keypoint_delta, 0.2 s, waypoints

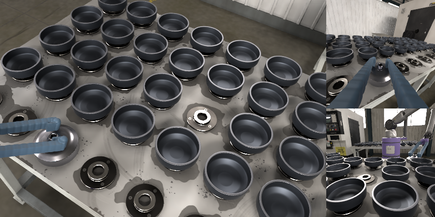R -294 813 548, 83 36 43, 46 0 -89, 53. Camera 1706, 5 77 64, 100 -7 0

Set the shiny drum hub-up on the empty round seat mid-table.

R500501499505501490495501510
